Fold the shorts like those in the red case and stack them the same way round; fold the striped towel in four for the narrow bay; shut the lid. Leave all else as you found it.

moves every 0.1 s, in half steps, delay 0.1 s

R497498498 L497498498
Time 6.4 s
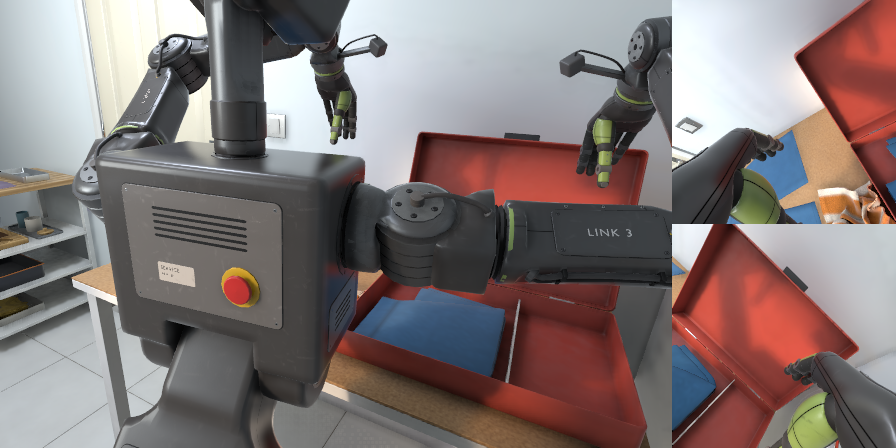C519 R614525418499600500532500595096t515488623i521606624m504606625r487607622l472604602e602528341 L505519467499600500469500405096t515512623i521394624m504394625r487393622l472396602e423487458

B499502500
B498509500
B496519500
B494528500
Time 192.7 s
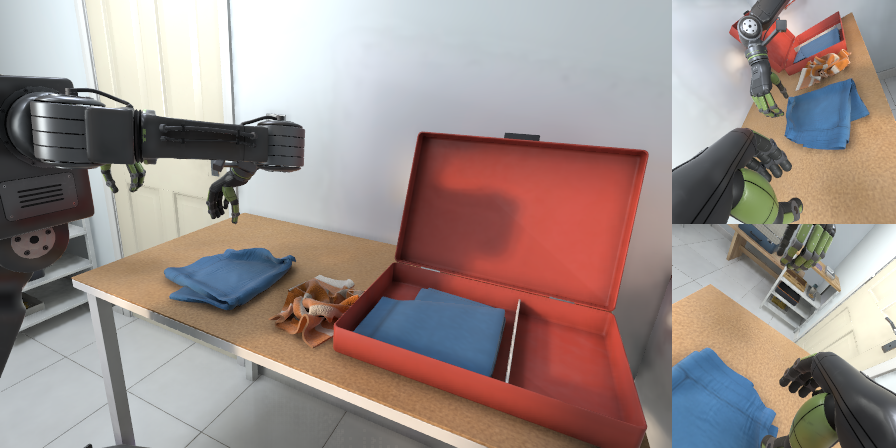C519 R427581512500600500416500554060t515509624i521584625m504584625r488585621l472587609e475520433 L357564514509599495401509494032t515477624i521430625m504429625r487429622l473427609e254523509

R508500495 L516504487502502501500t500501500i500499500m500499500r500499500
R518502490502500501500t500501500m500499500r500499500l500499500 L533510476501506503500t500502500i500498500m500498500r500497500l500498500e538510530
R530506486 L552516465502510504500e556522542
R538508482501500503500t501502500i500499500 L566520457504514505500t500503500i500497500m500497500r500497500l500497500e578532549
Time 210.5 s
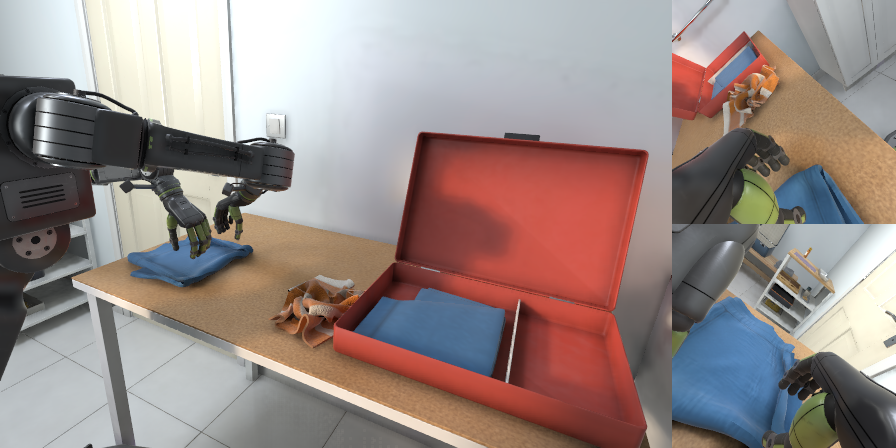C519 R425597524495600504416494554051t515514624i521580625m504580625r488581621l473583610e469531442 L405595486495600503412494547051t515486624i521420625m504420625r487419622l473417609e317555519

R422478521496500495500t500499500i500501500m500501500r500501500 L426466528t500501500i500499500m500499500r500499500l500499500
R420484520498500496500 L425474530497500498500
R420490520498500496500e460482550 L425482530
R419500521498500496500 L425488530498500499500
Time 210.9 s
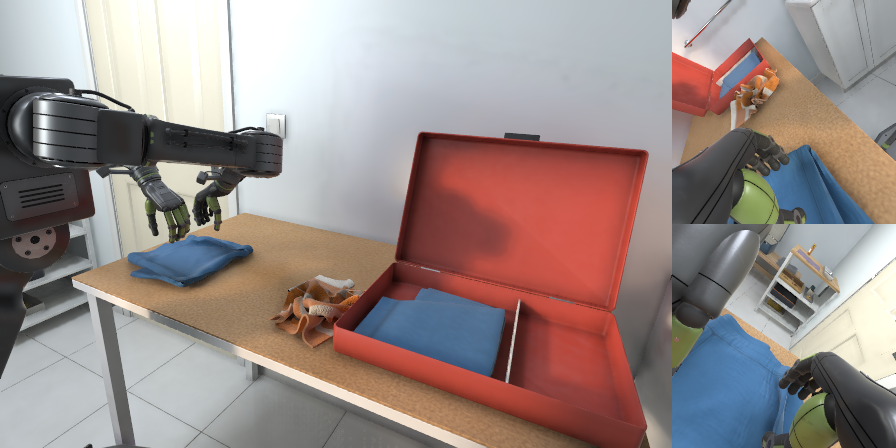C519 R408593529498600501416498554053t515513624i521581625m504581625r488581621l473584610e463527451 L389588492497600502412497547053t515487625i521419625m504419625r487419622l473416609e300549522

R421504522499500494500 L425492530499502497500
R421510522 L426494533
R424514522499500497500 L429496535498500499500
R425520520498500496500e434508543 L431498536
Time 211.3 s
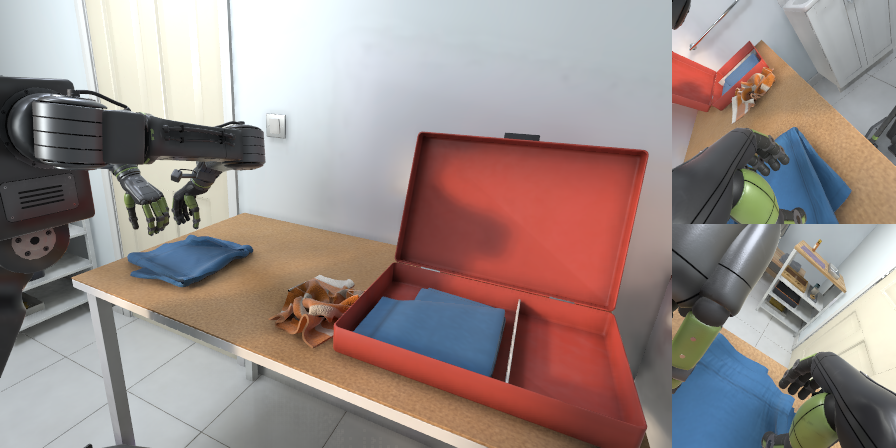C519 R391595534501600499416501554053t515513624i521581625m504581625r488582621l473584610e452526462 L373587500499600501412499548053t515487625i521419625m504419625r487419622l473416609e281545520

R428522520e430510541 L433498533498500499500
R441518517499500497500e445508526 L448498525
R460514510 L463498516
R481504504 L483498508
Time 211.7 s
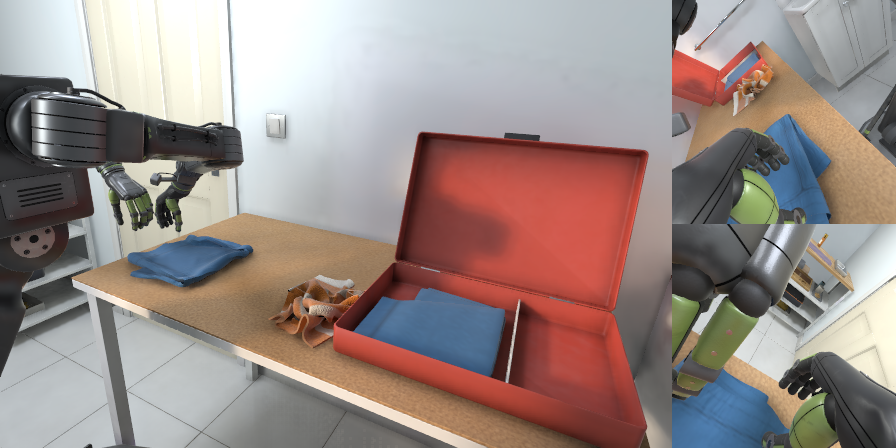C519 R377600539504600498416504554053t515513624i521581625m504581625r488582621l473584610e438527470 L360587506500600500412501548053t515487625i521419625m504419625r487418622l473416609e267539515

hold
hold
hold
hold
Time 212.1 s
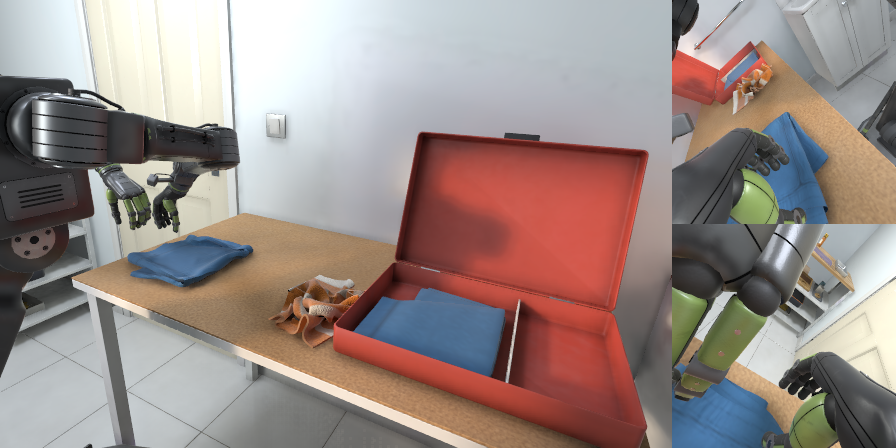C519 R376600539504600498416504554053t515513624i521581625m504581625r488582621l473584610e436528471 L359587507500600500412500548053t515487625i521419625m504419625r487418622l473416609e265538514

R499498497
hold
R502500497 L502498497
hold
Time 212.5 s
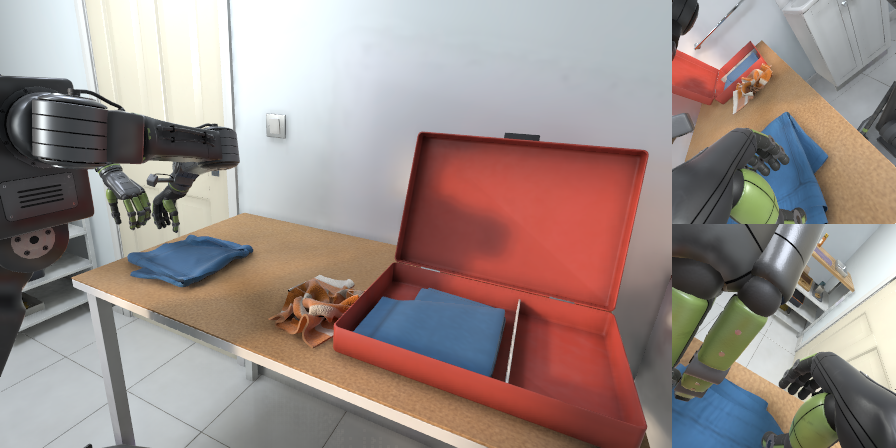C519 R375600540504600498416504554053t515513624i521581625m504581625r488582621l473584610e436528471 L359587507500600500412500548053t515487625i521419625m504419625r487418622l473416609e265538514

R502498497
hold
hold
R497502498 L497508501499500497500
R492506497t500502500i500499500r500499500l500499500e490516501 L494522506t500498500i500501500r500501500l500501500
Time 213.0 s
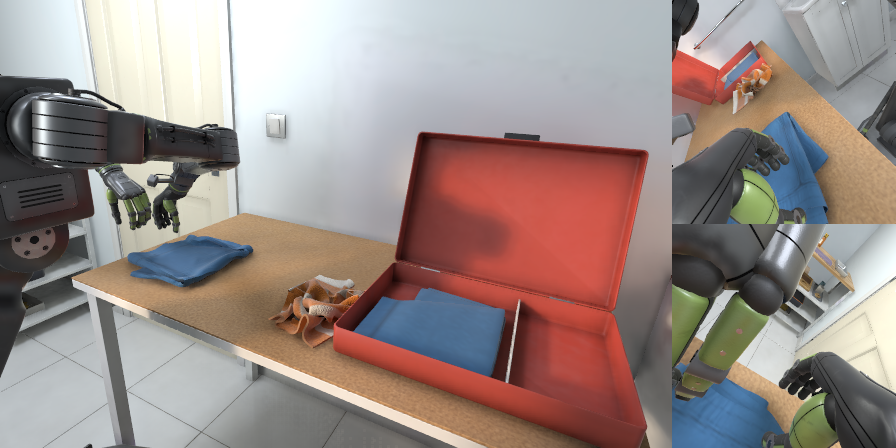C519 R376600539504600498416504554053t515513624i521581625m504581625r488582621l473584610e436528471 L359587507500600500412500548053t515487625i521419625m504419625r487418622l473416609e265538514

R485514497t500501500m500499500e483530501 L490538512499498494500t500499500m500501500
R479518499t500501500m500500501r500498500l500499500e478534500 L488550518497498493500m499500500l500502500
R482522498t500505500i500497500m500499500r500499500e478530500 L489556517495498492500t500495500i500503500m500502500r500501500
R488522497t500501500i500499500e481528500 L493556514495498492500t500499500i500501500
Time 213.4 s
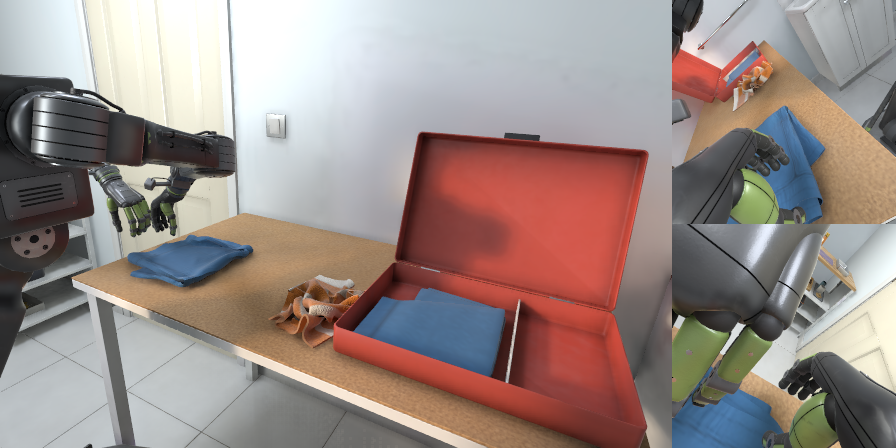C519 R373604540504600498416504554052t515514624i521580625m504581625r488581621l473582610e433533470 L357595510504600498412504547052t515486625i521420625m504419625r487419622l473417609e262539512

R493522496m500498500e485530497 L500556512
R497524493t500498500m500499500e487534494 L505554508t500502500
R499520494e490528493 L507544504501500498500
R499514494e491522496 L505530503
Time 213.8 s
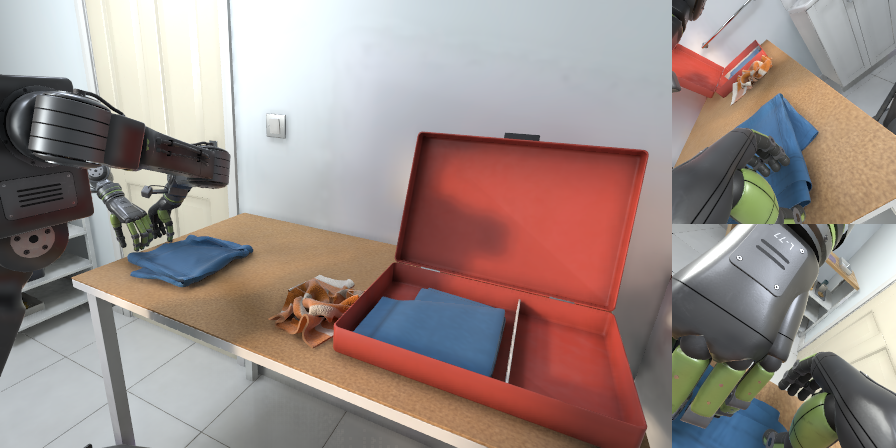C519 R371609539504600497416505554049t515515624i521579625m504580625r488580621l473582610e430540469 L357607513507600495411509546049t515485625i521421625m504421625r487420622l473418609e263544510

R499506497e492514497 L502514501
hold
hold
hold
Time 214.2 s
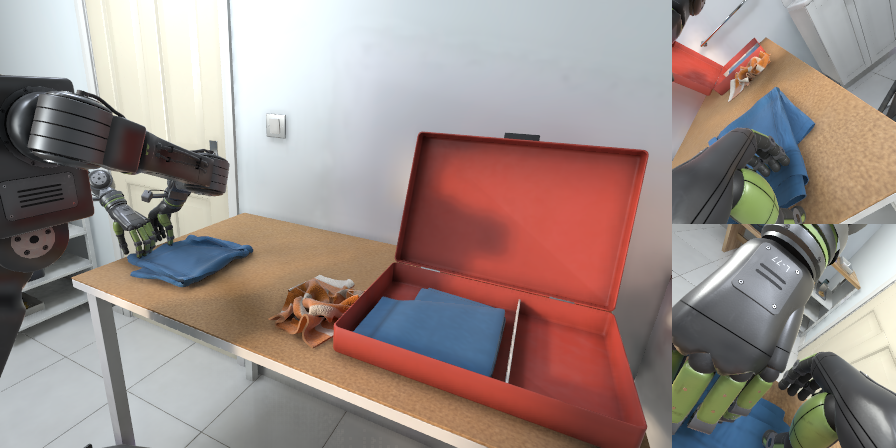C519 R371612539504600498416505554050t515515624i521579625m504579625r488580621l473582610e430543469 L357612514508600496412509546049t515486625i521421625m504421625r487420622l473418609e264546510

hold
hold
R502496497
L502496497
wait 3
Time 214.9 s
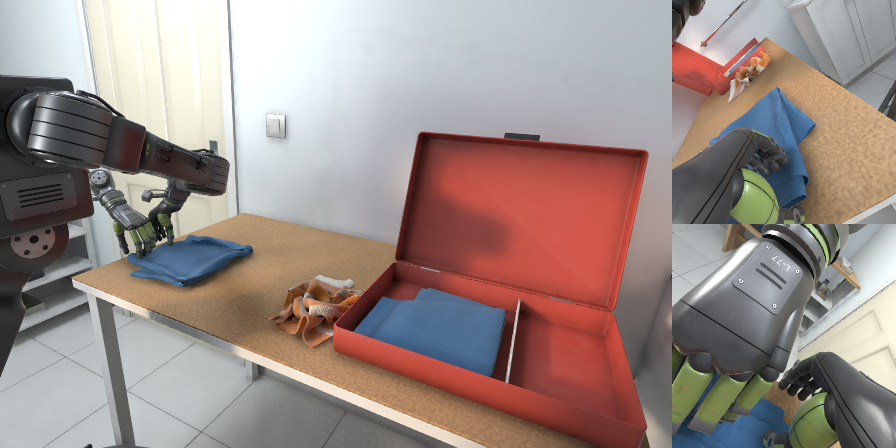C519 R371612539504600498416504554050t515515624i521579625m504579625r488580621l473582610e430542469 L357611514508600496412509546049t515486625i521421625m504421625r487420622l473418609e264546510

R501508496 L501508498
R501516496 L501518498
R501520496 L501522498
R501518496r500496500l500496500 L502518501t500499500r500504500l500504500
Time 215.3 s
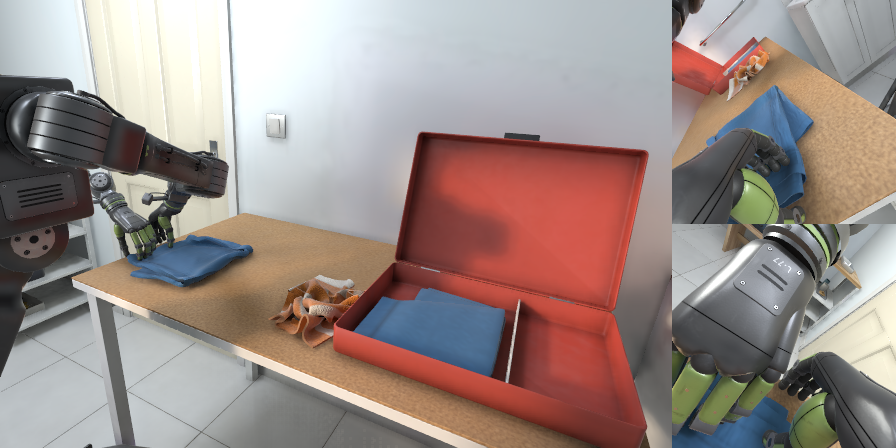C519 R371614539504600498416504554050t515514624i521579625m504579625r488580621l473582610e429544468 L357614514508600496412509546049t515486625i521421625m504421625r487420622l473418609e265547509

R503512495t500507500i500496500m500498500r500494500l500493500 L504510498t501493499i500504500m500502500r500506500l500506500
R506504494t500505500i500495500m500495500r500496500l500498500 L505510496t500485498i500507499m500504499
R509504494t501505500m500495500r500498500l500498500 L506508494t501476495i500512498m500506499r500503500
R509504494t501507499i500497499m500498499r500496500l500496500 L507508493t501473495i500512498m500506499r500502500l499502500
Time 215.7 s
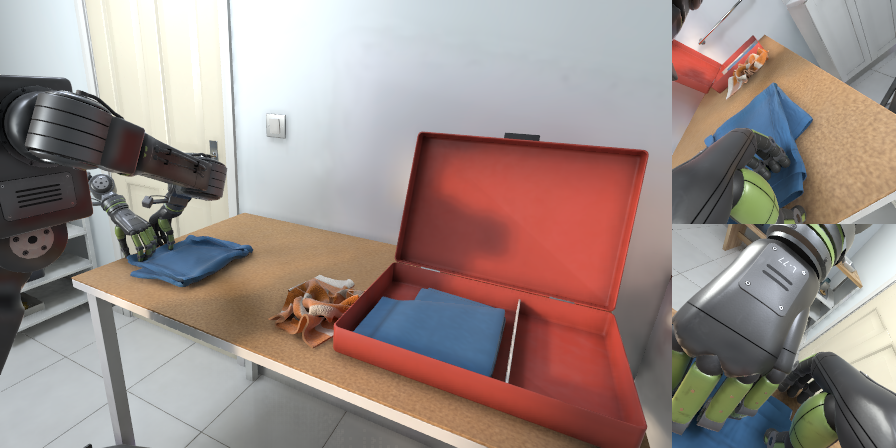C519 R371616538504600498416505554044t514517624i521575625m504576625r488575621l473578610e429545468 L358615514508600496412509546042t515481624i521425625m504423625r487425622l473424609e266548510

R507504493t501504500i500496500m500496500l500498499 L506506494t502478494i500514498m500508499r500504500l499504500
R507504493t500503500i500495500m500495500r500495500l500497500 L503506495t502484495i499514497m500508499r500506500l500506500
R507504493500500500500t500503501l500496500 L501506496t501489496i499513497m500508499r500507500l500507500
R507504493i500495500m500495500r500495500l500495500 L501504496t501492497i500512497m500507499r500506500l500506500
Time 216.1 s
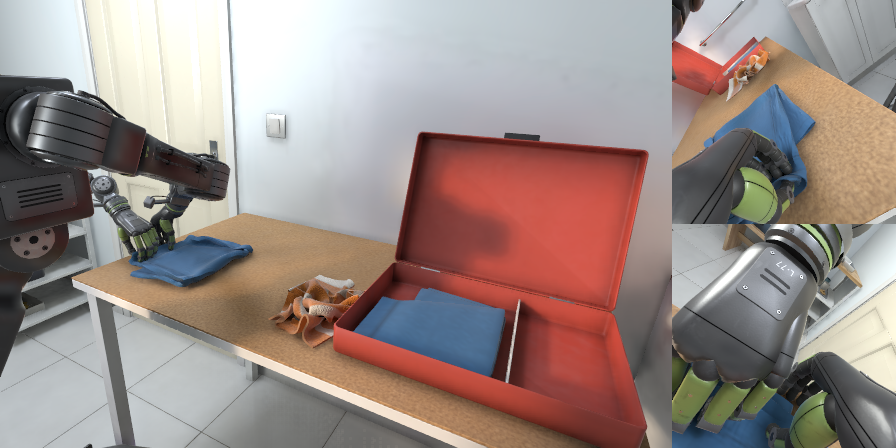C519 R373616538504600498416505554033t515522624i521570625m504571625r488570621l473574609e430545467 L360615513509599496412510546005t517454618i520436623m504432623r488431622l472429609e267549510

R507504493t501503500i500496500m500495500l500496500 L502504497m500506499r500505500l500505500
R507504493t501504500i500495500m500495500r500495500l500495500 L503506495t501493498i500511498m500505500r500504500l500504500
R510504492i500496500m500495500l500495500 L503506495t501492497i499512497m500504500r500504500l500504500
R508504491t501503500i500495500m500495500r500495500l500495500 L504506493t501491497m500504500r500504500
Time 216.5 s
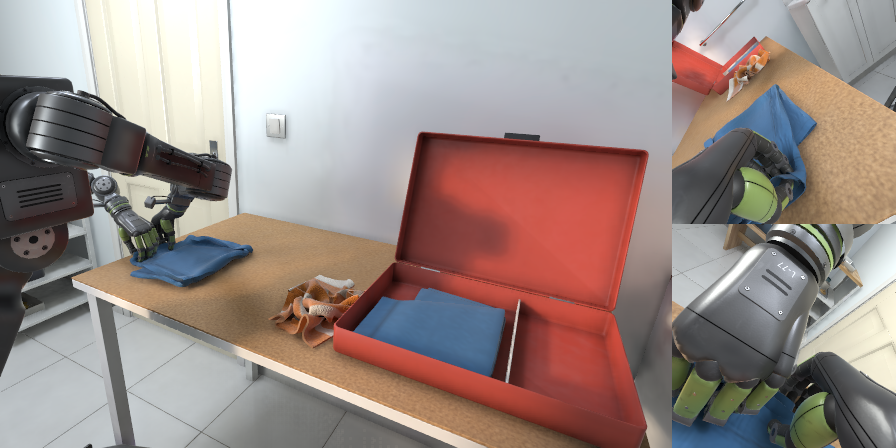C519 R374616537504600497416505554023t514527624i521565625m504565625r488565622l473568609e431545467 L361615513509600496412510546000t517454618i521439624m504438623r487437622l472435609e267549510

R507504493t501503500i500496500m500496500l500496500 L504506493t501489496i500512496m500504499r500504500l500503500
R507504493t501507501i500495500m500495500r500495500l500495500 L504506493i500513496m500504499l500503500
R507504493t501502501i500496500m500496500 L505506492t501488495r500503499
R507504493t500503501 L505506492i499514496m500504500l500502500
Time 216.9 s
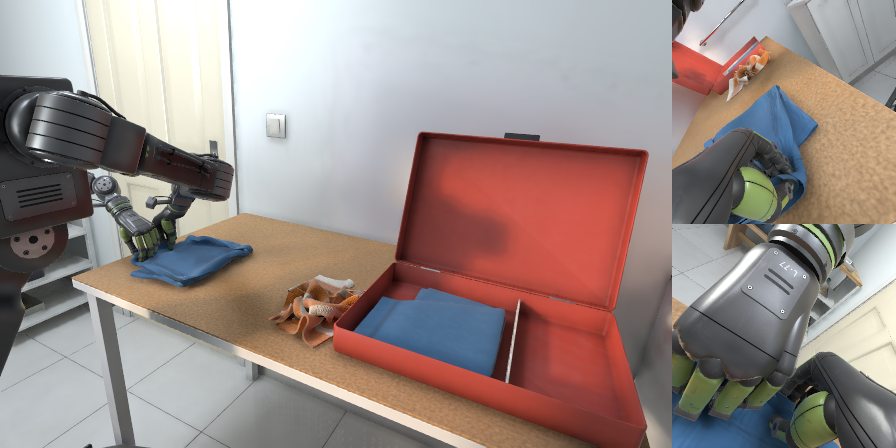C519 R375615536504600497416505554012t515532624i521559626m504560625r488560622l473562609e433545466 L362615513509600496412510546000t517454619i521439624m504441623r487441622l472439609e268550510

R507506493t500505500i500494500m500495500r500495500l500495500 Lm500504499r500502500
Rm500495500l500495500 Lt501486494i500514495m500505499r500502500l500502500
Rt501506500i500494500m500494500r500495500l500494500 Li500515495
Rt501506500i500493499m500494500r500495500l500494500
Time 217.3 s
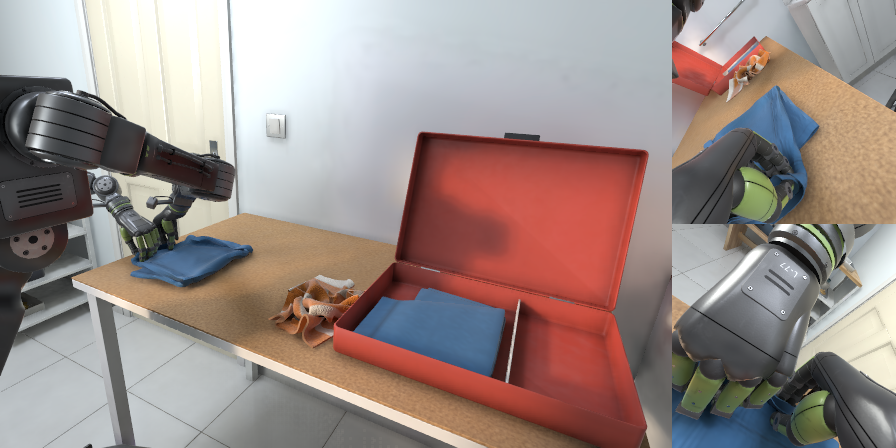C519 R375615536504600498416505554005t514535625i521555626m504556626r488555622l473556609e434545466 L363615512509600496412510546000t517454619i521440625m504442624r487443622l473441610e269550510

Rt501502499i500492498m500493499r500495500l500494500 Lt502485493m500505498r500501500l500501500
Rm500492499r500495500 Lt502484493i499515494r500502500l500501500
Rt501517495i499491497m500494497r500496500
Rt503528490i498486494m501493495 Lm500506498l500501500
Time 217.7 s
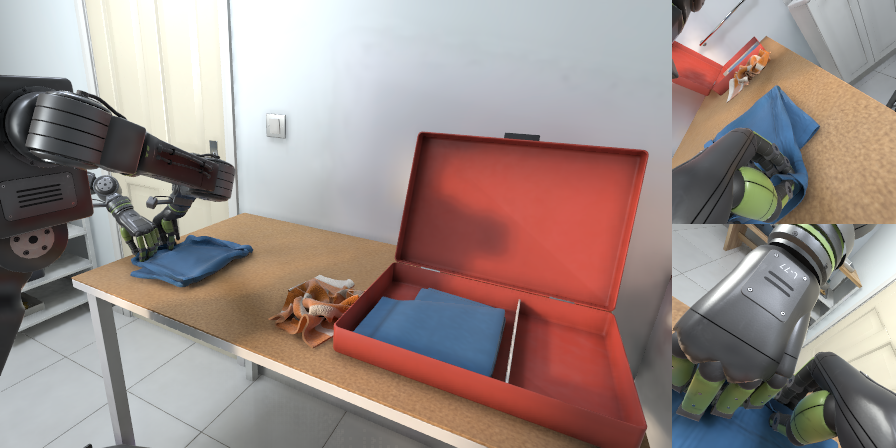C519 R375615536504600498416504554003t515534625i521552626m504552627r488550622l473550610e434545466 L363615512509600496412510546000t517454620i521441625m504442624r487444622l473442609e269550510

Rt504537485i498482492m501491494l500499500 Lt502484493i499516494
Rt504535484 Ll500501500
Lt502483492i498516494m501506498r500501500
Ri499479491 Ll500501500
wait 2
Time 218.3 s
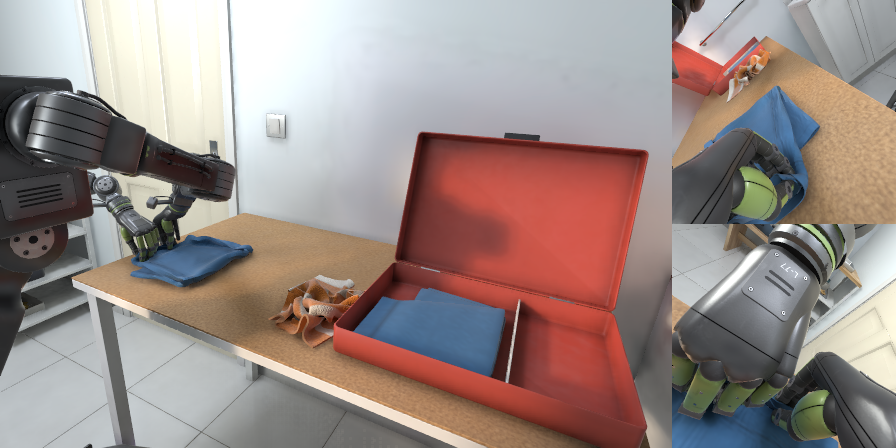C519 R375615536504600498416504554000t515539625i521553626m503553627r488548622l473549610e434545466 L363615512509600496412510546000t516454620i521441625m504443624r487446622l473444609e269550510

Li499517494
R505500496 L500502493
R507488493 L503490492t503482492r500501500l500501500
R513470492 L509472489m500507497
R517450492 L517450485501500503500t503481491i500517493
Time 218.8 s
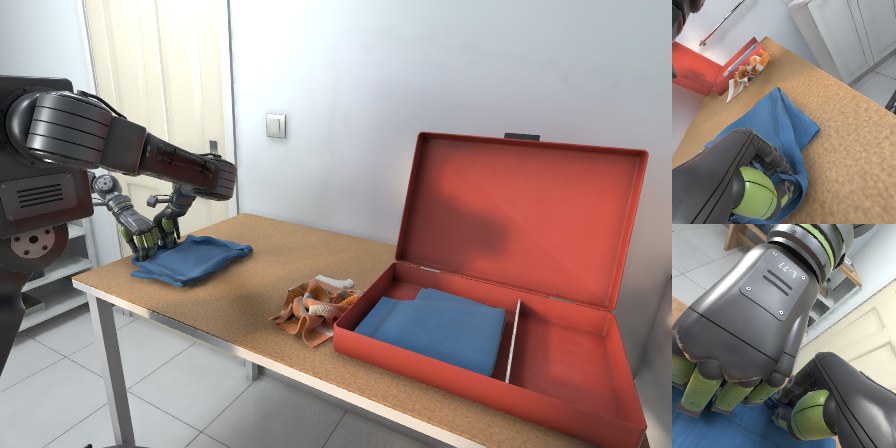C519 R376614535504600497416505554000t515539625i522553626m503553627r488548622l473549610e435544466 L363614512508600496412509546000t515454621i520441626m504443625r487447622l473445610e269550511

R521436490 L523438484i500518493r500501500l500501500
R524434485502500501500e540462493 L525434483502500504500m501508497e516480520
R528436483e543462490 L528436483502500504500r500501500e521480523
R531440482501500503500e541466484 L531438482502500504500i498518493r500501500
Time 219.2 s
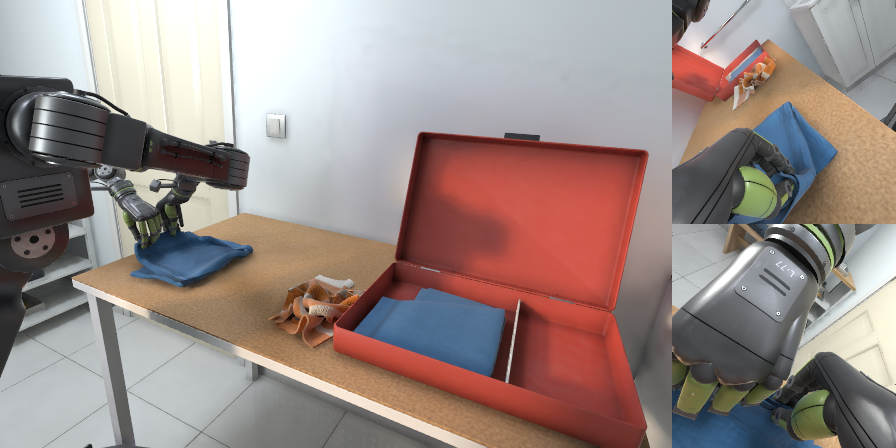C519 R381601533504600498416504554000t515539625i522553626m503553626r488547622l473549610e442538464 L368601509506600497411507546000t516454621i522441626m504443625r487447622l473446610e271547514

R533442483501500503500 L533440483502500504500t502481491l500501500
R534442484501500503500 L535442482502500504500r500501500
R537442484 L538444482
R543444482502500501500 L541444481501500503500t502480490i498519492
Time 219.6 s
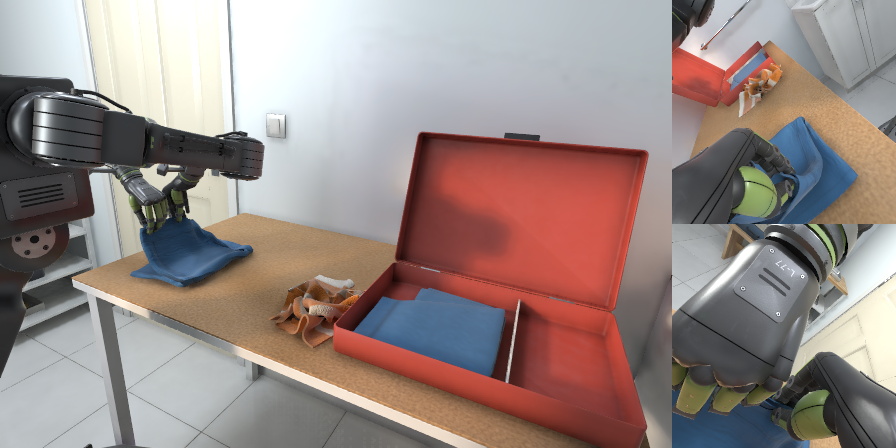C519 R386590531502600499416502554000t515539625i522553626m503553626r488547622l473549610e451531461 L374590506503600498411504546000t516454621i522441626m504443625r487448622l473447610e277544519

R543448482502500504500 L542446480502500504500r500501500
R545452482 L545450479502500504500
R546452480 L548452478501500503500
R550456478 L549454477
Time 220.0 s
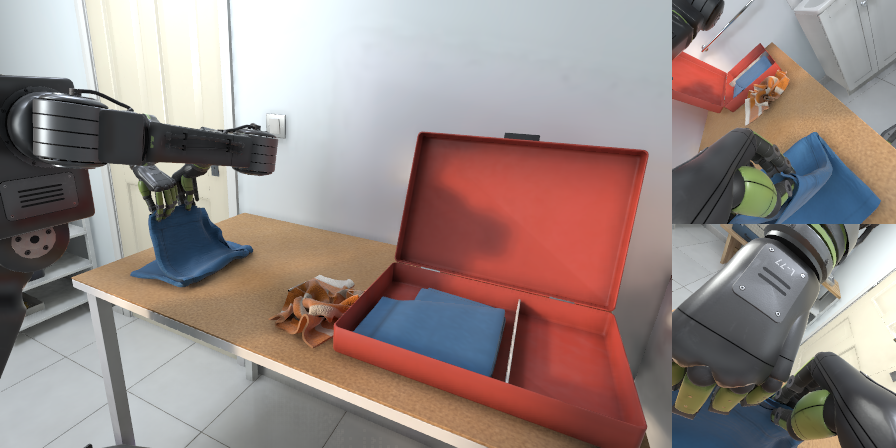C519 R397578527500600500416500554000t515539625i522553626m503552626r488547622l473549610e459527455 L384578502500600500411501546000t516454621i522441626m504443625r487448622l473447610e288542523

R550460478e530480469 L550458475
R551462476e530476469 L551462473
R554464476 L552464472
R555468474 L555468471
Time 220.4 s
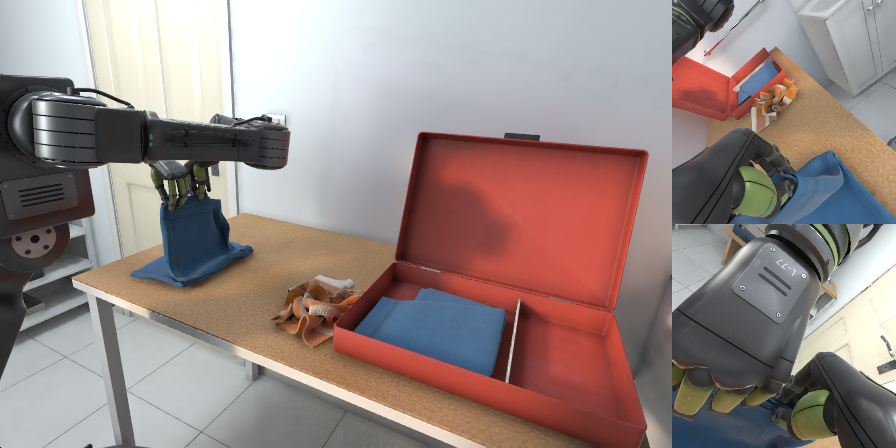C519 R408569522500600500416500554000t515539625i522553626m503552626r488547622l473549610e466522448 L395570498500600500411500546000t516454621i522441626m504443625r487448622l473447610e302539527

R551470476 L551470473
R539480480 L538478479
R525486488 L523486486
hold
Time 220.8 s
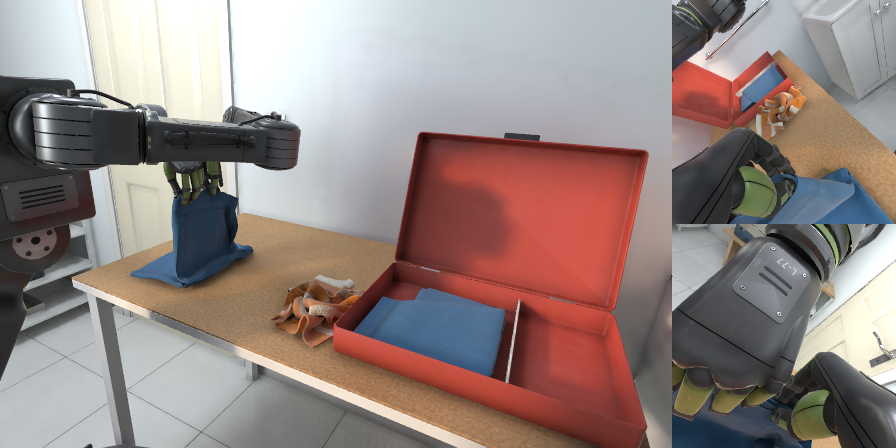C519 R417565517499600500416499554000t515539625i522553626m503552626r488547622l473549610e472520440 L404565493500600500411500546000t516454621i522441626m504443625r487448622l473447610e315537527

R500496500
L496498499
hold
hold
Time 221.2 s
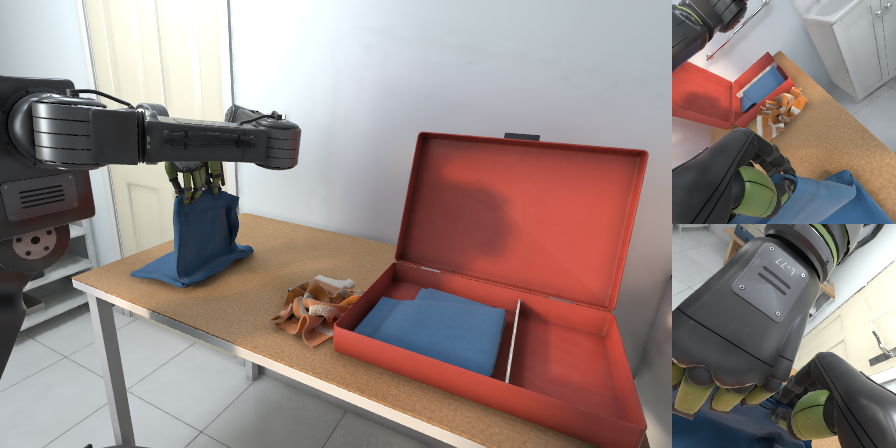C519 R418564517500600500416500554000t515539625i522553626m503552626r488547622l473549610e472520439 L406564493500600500411500546000t516454621i522441626m504443625r487448622l473447610e316537527

B500496500
B500485500
L501498496 B500471500
B501459500
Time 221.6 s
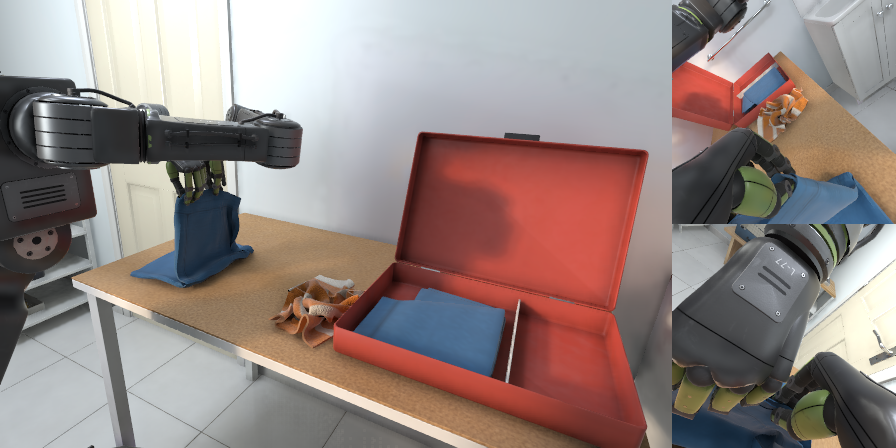C519 R420564516500600499416500554000t515539625i522553626m503552626r488547622l473549610e474520438 L408564492501600500411501546000t516454621i522441626m504443625r487448622l473447610e319537526

B501451500
B501449501
B500452501
B500461500
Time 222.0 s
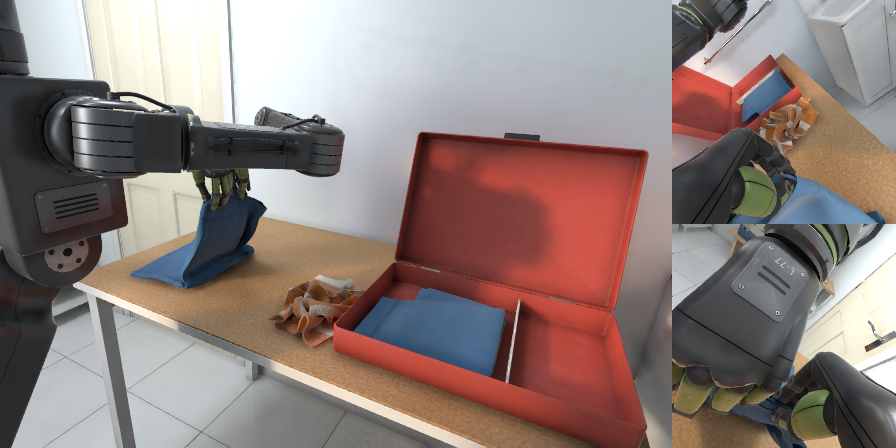C519 R441564505499600500416499554000t515539625i522553626m503552626r488547622l473549610e492520429 L429564481500600500411500546000t516454621i522441626m504443625r487448622l473447610e337537517

B500473500
B501487500
hold
hold
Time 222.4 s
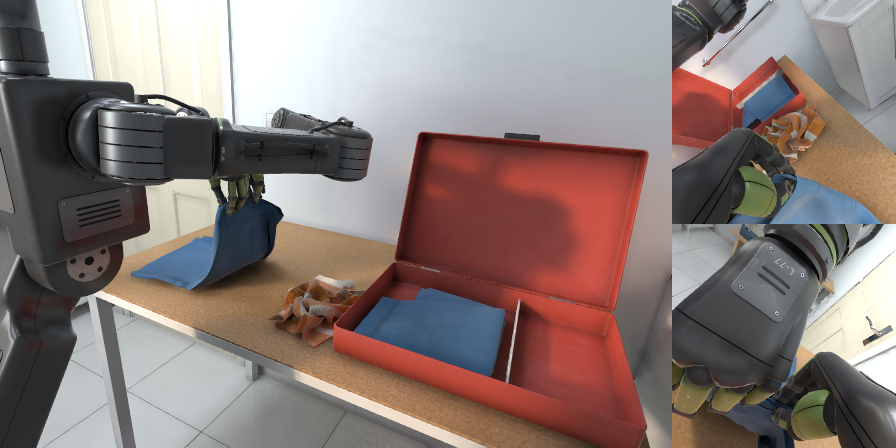C519 R450564500499600500416499554000t515539625i522553626m503552626r488547622l473549610e503520424 L437564476500600500411500546000t516454621i522441626m504443625r487448622l473447610e347537511

hold
hold
hold
hold
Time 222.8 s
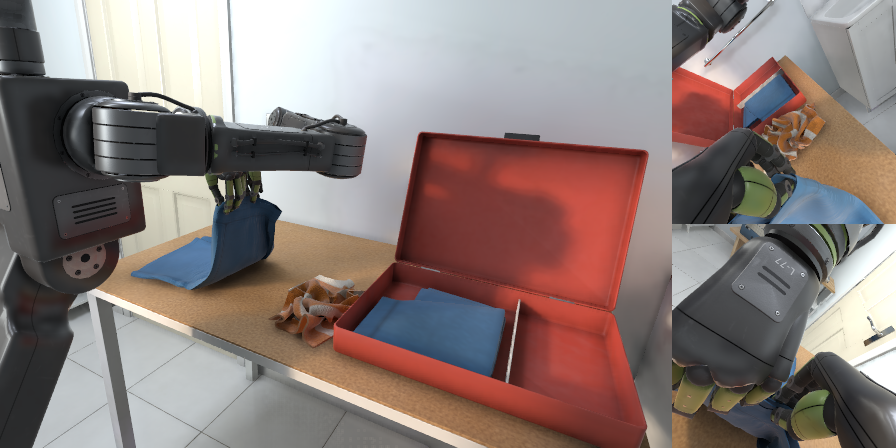C519 R448564501500600500416500554000t515539625i522553626m503552626r488547622l473549610e503520424 L436564477500600500411500546000t516454621i522441626m504443625r487448622l473447610e347537511

hold
hold
hold
hold
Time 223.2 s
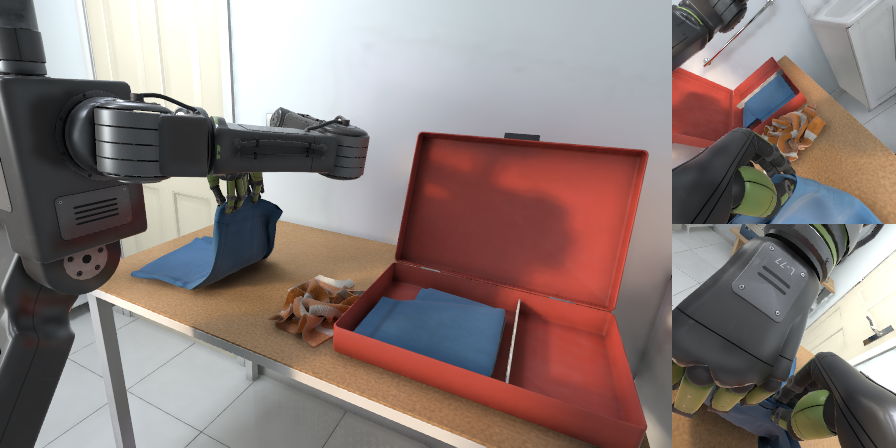C519 R449564501500600500416500554000t515539625i522553626m503552626r488547622l473549610e503520423 L436564477500600500411500546000t516454621i522441626m504443625r487448622l473447610e347537511

hold
hold
hold
hold
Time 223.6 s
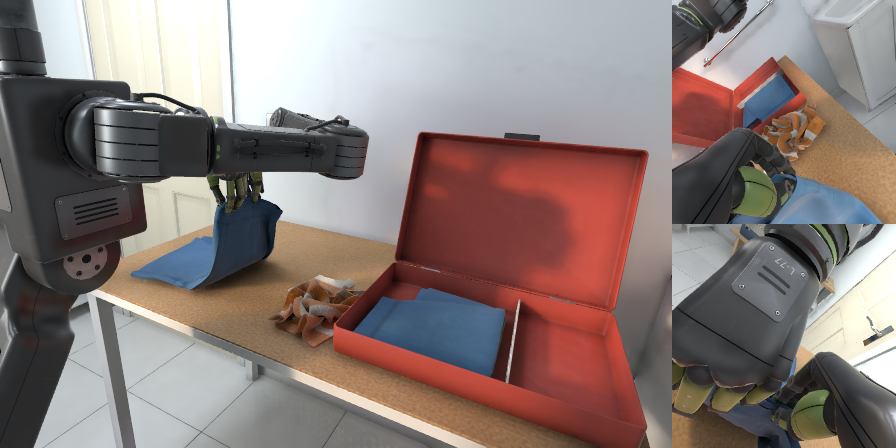C519 R449564501500600500416500554000t515539625i522553626m503552626r488547622l473549610e503520424 L436564477500600500411500546000t516454621i522441626m504443625r487448622l473447610e347537511

hold
hold
hold
hold
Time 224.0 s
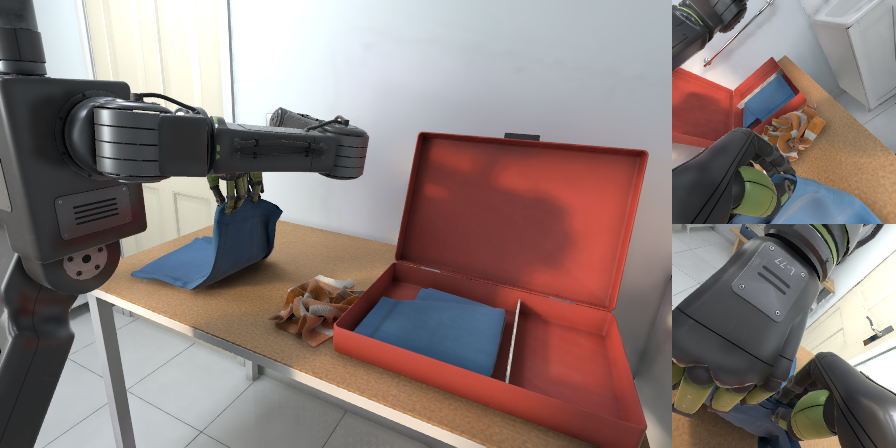C519 R449564501500600500416500554000t515539625i522553626m503552626r488547622l473549610e503520424 L436564477500600500411500546000t516454621i522441626m504443625r487448622l473447610e347537511

hold
hold
hold
hold
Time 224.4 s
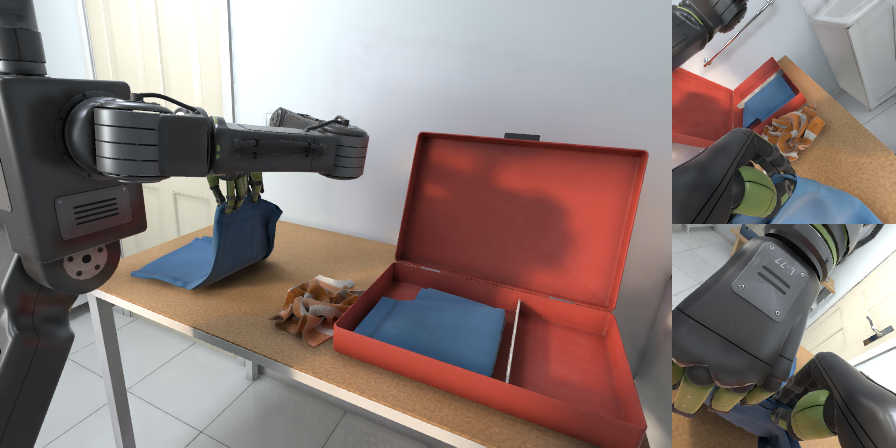C519 R449564501500600500416500554000t515539625i522553626m503552626r488547622l473549610e503520424 L436564477500600500411500546000t516454621i522441626m504443625r487448622l473447610e347537511

hold
R510504499 L510504499
R524512499 L524512499
R540522500 L540522497
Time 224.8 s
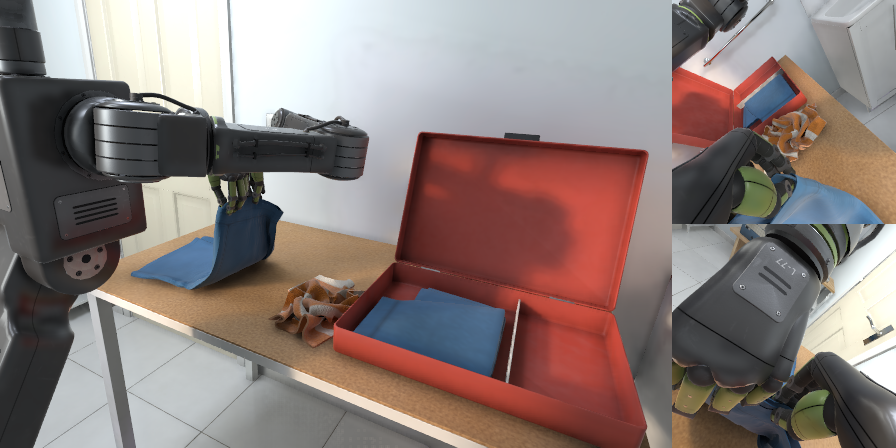C519 R451565501500600500416500554000t515539625i522553626m503552626r488547622l473549610e503520423 L438565477500600500411500546000t516454621i522441626m504443625r487448622l473447610e348537511

R549528501 L552528498
R555534500 L554534497
R550534500 L553536496
R547538497 L550538492
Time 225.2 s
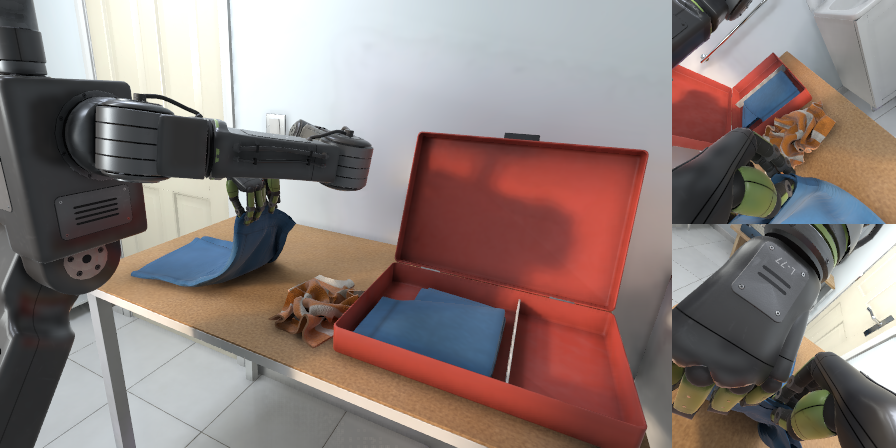C519 R462572501499600500416500554000t515539625i522553626m503552626r488547622l473549610e504524420 L449572477500600500411500546000t516454621i522441626m504443625r487448622l473447610e356540509

R545540496 L547540490
R542542494 L545544489
R540544493 L544546488
R539546492e500516493 L539548487500502500500
